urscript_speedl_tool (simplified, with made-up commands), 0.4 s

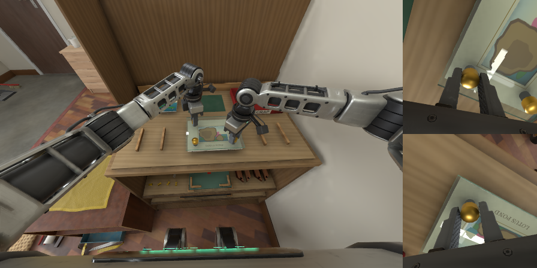R 131 423 323, 0 100 0, -70 0 -71, 27. L -31 424 422, 0 100 0, 30 0 -95, 25. Base. Camera 1273, 0 78 63, 100 0 0

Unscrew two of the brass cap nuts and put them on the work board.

right: speedl(in_tool([0.001, 0.000, 0.000, 0.00, 0.00, 1.69]), a=5)
right: rq_move(171)
left: speedl(in_tool([-0.001, 0.000, -0.001, 0.00, 0.01, 1.67]), a=5)
left: rq_move(172)
set_base([0.000, 0.000, 0.000])
